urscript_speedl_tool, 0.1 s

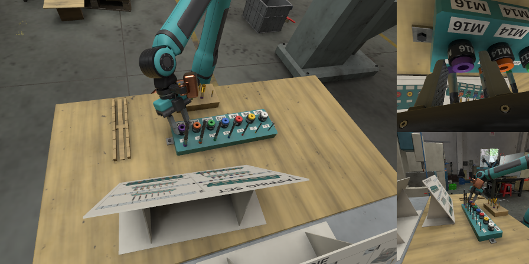R 4 568 400, 36 84 -40, 74 -1 67, 40. Camera 627, 9 83 56, 99 -11 0

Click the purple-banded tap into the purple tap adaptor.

speedl(in_tool([0.009, 0.133, -0.128, -0.04, 0.25, -0.08]), a=5)
rq_move(163)
